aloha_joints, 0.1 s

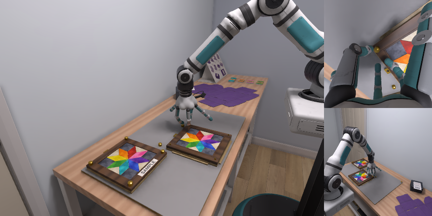R joints -16 38 99 -12 46 -60, 588 115 72, -1 -15 -99, 9 98 -16, 40, tips 0 -31 149, 112 -37 130, 15 22 146, -16 21 147, -113 -37 129. Torso joints 693. Base. Camera 295 937 520, 43 -81 -40, -89 -46 -3
[-0.279, 0.668, 1.731, -0.201, 0.806, -1.055, 0.25, 0.000, -0.031, 0.149, 0.112, -0.037, 0.130, 0.015, 0.022, 0.146, -0.016, 0.021, 0.147, -0.113, -0.037, 0.129, 0.693, 0.000, 0.000, 0.000]

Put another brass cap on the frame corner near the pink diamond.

[-0.183, 0.664, 1.714, -0.100, 0.786, -1.198, 0.24, 0.000, -0.027, 0.146, 0.112, -0.036, 0.130, 0.015, 0.022, 0.146, -0.016, 0.021, 0.146, -0.113, -0.036, 0.129, 0.693, 0.000, 0.000, 0.000]
